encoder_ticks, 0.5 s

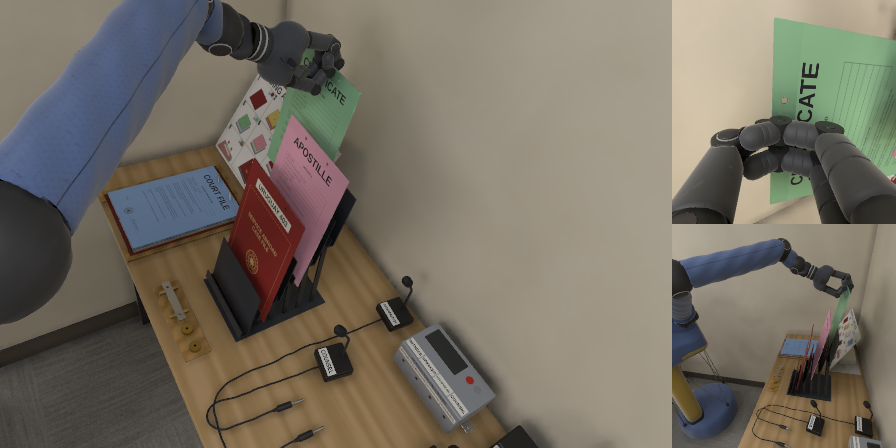R joints 21 123 -18 96 -57 -23 -36, 593 -1035 526, 47 -77 -44, -23 37 -90, 0, tips 0 2 163, 15 -26 120, -15 -26 120. Torso joints 576. Base. Camera -248 -946 1014, 67 -13 -73, -1 -98 18
2291,3444,1847,3135,1404,1787,1641,0,0,2,163,15,-26,120,-15,-26,120,576,0,0,2048

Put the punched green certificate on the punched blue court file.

2091,3455,2025,3109,1361,1772,1732,0,0,16,152,15,-28,120,-15,-28,121,575,0,0,2048
